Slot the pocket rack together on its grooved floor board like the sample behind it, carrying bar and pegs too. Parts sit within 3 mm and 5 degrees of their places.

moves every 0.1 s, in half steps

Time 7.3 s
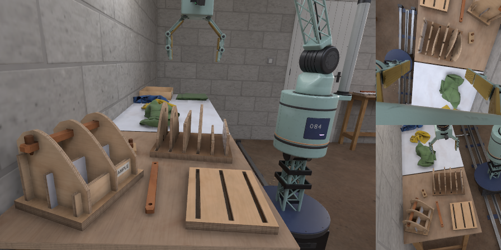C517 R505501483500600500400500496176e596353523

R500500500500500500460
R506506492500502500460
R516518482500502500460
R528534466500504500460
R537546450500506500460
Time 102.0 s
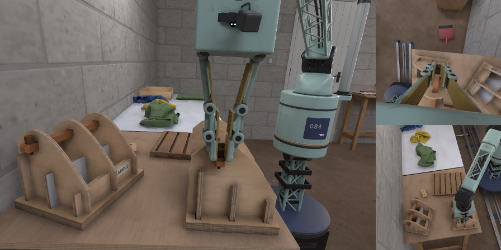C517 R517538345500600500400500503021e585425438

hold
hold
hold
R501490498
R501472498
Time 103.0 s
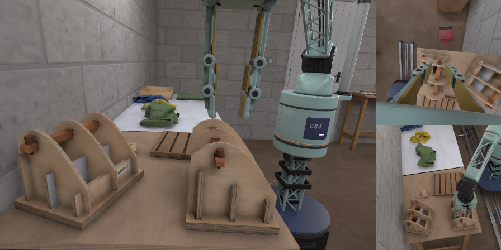C517 R519516348499600499400499503045e588414442

R518446523
R513460520
R509474514
R505486506
R503494502
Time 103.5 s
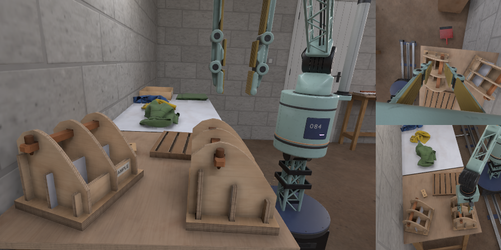C517 R522508352500600499400500503045e591405447

hold
hold
hold
hold
hold
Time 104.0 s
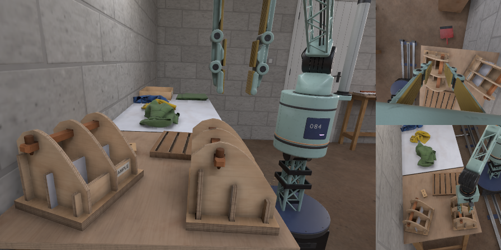C517 R522508352500600500400500503045e591405446

hold
hold
hold
hold
hold
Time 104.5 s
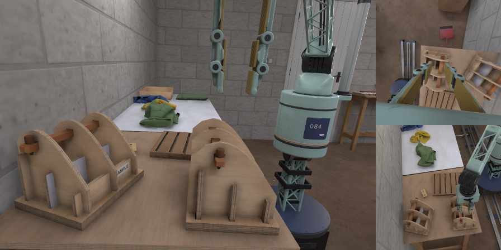C517 R522508352500600500400500503045e591405446

done
